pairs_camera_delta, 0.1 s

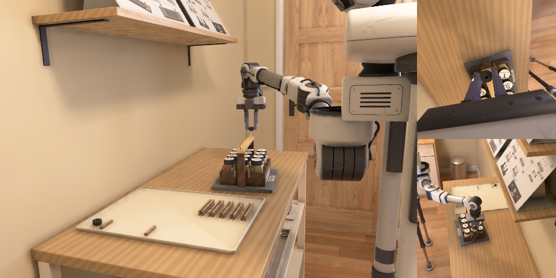R 176 -51 1440, 4 98 19, 95 3 -32, 24. Base. Camera 422, -4 -98 -19

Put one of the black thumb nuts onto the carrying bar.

position x=-1 y=+2 z=-6 rotation rx=-0.1 ry=-0.1 rz=+0.7 grip=-24 | base forward=+0 left=+0 turn_left=+0.0
